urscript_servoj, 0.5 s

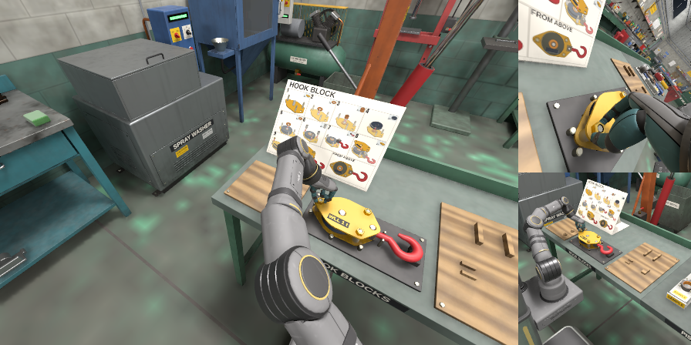R joints -80 60 -69 66 17 84 90, 470 269 61, 0 0 -100, 42 -91 0, 6, tips 13 26 104, 13 53 105, 6 37 53. Torso joints 483. Base. Camera 10 203 589, 61 38 -70, 53 -85 0
servoj([-1.3918, 1.0461, -1.2067, 1.1547, 0.3018, 1.4651, 1.5647])
rq_move(235)
set_thumb([0.013, 0.026, 0.104])
set_index([0.013, 0.053, 0.105])
set_middle([0.006, 0.037, 0.053])
set_torso([0.483])
set_base([0.000, 0.000, 0.0000])

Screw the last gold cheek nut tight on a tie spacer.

servoj([-1.5217, 0.9218, -1.2110, 1.3791, 0.2267, 1.1872, 1.3196])
rq_move(220)
set_thumb([0.013, 0.023, 0.104])
set_index([0.013, 0.057, 0.105])
set_base([0.000, 0.000, -0.0001])
